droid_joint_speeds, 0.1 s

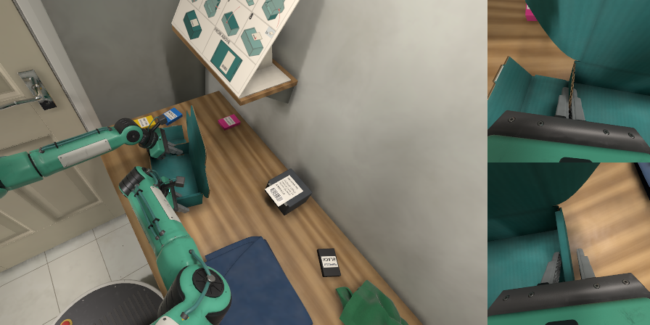R joints 46 -11 -100 64 20 -86 112, 489 144 19, 47 -23 -85, -38 -93 4, 30. L joints 0 21 -2 87 40 -45 -28, 595 344 29, 66 -24 -71, -36 -93 -2, 2. Torso joints 832. Base. Camera 330 -204 803, 46 37 -81, 75 -64 13

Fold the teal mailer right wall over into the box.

[-0.05, -0.25, -0.05, -0.52, 0.19, -0.08, -0.12, 0.73, 0.01, 0.00, 0.00, -0.03, 0.02, 0.01, -0.02, 1.00, 0.003, 0.000, 0.000, 0.00]
